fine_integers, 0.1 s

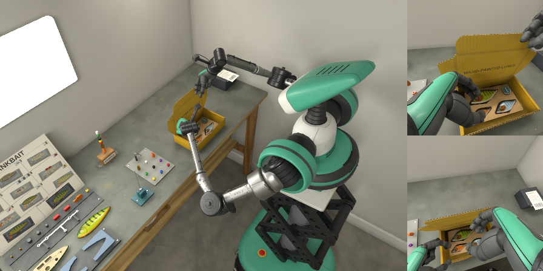R 603 -14 261, -6 53 -85, 77 -51 -37, 29, tips 15 26 124, 24 70 126, 6 69 125, -10 40 66, -21 39 60. L 574 83 130, -5 -63 -78, -99 -4 10, 31, tips 15 -19 125, 24 -65 126, 6 -65 126, -10 -40 66, -21 -39 60. Base. Camera -160 891 1230, 44 -53 -73, -79 -61 -4
60298,-1356,26105,-23448,-11343,-2488,2891,1504,2562,12449,2379,6994,12582,649,6911,12541,-996,4022,6614,-2149,3906,5983,57432,8303,13035,18678,-17370,5574,3053,1494,-1943,12452,2366,-6472,12570,610,-6519,12551,-990,-3982,6627,-2119,-3920,5979,0,0,0

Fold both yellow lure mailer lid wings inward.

61672,-2090,26881,-23398,-13553,-2086,2449,1504,2762,12349,2379,6794,12482,649,6611,12441,-1015,4052,6593,-2074,3930,5984,56989,8418,11818,16568,-20571,5527,1776,1494,-3043,12452,2366,-6072,12570,610,-6019,12551,-993,-3984,6612,-2156,-3940,5984,16,1,1
